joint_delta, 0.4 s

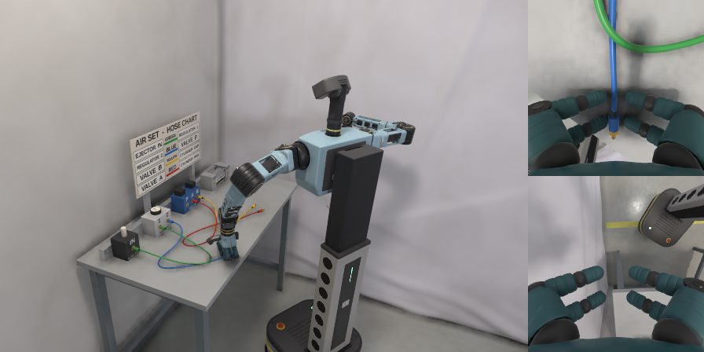R joints 90 104 -86 129 -87 93 85, 318 -411 240, 0 0 -100, -50 87 0, 26, tips 19 -21 109, 19 22 109, -19 21 109, -19 -21 109. L joints 73 117 -131 123 -121 40 9, 150 456 -8, 1 0 -100, 99 -15 1, 20, tips 18 18 108, 19 -18 108, -19 -18 108, -19 18 108. Torso joints 802. Base. Camera -932 1106 971, 72 -55 -42, -59 -81 4

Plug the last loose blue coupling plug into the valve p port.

R500499500501499500503501t500499500i500500500m500500500r500500500 L477473501485494475522488t500494501i500506501m500505501r500494501 B500500500
